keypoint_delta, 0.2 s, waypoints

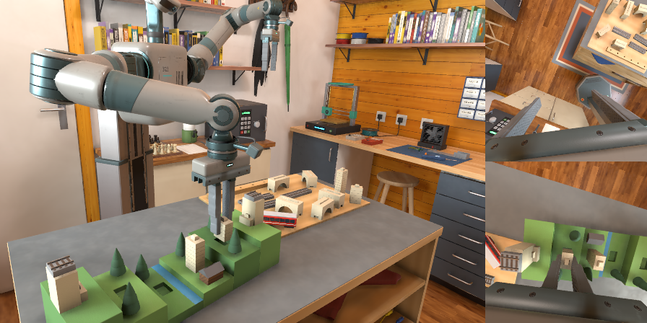R -34 365 690, 1 100 0, -71 1 -70, 23. L 123 36 1611, 0 100 0, -35 0 -94, 128. Base. Camera 470, 1 29 96, 100 -4 0

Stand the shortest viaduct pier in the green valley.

R497503504488501478521500510 L500500500500500500500500500 B500500500
